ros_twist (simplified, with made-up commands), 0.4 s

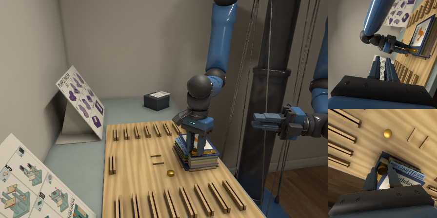R 493 -156 85, 0 0 -100, -21 -98 0, 31. L 439 18 210, 41 -91 4, -10 -8 -99, 16. Base. Camera 1136 71 489, -82 -45 -36, -49 87 1

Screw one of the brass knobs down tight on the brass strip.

right_twist: {linear: {x: 0.000, y: 0.000, z: 0.000}, angular: {x: 0.00, y: 0.00, z: 0.00}}
right_gripper: {position: 0.000}
left_twist: {linear: {x: 0.000, y: 0.000, z: 0.000}, angular: {x: 0.00, y: 0.00, z: 0.00}}
left_gripper: {position: 0.016}
cmd_vel: {linear: {x: 0.000, y: 0.000}, angular: {z: 0.000}}
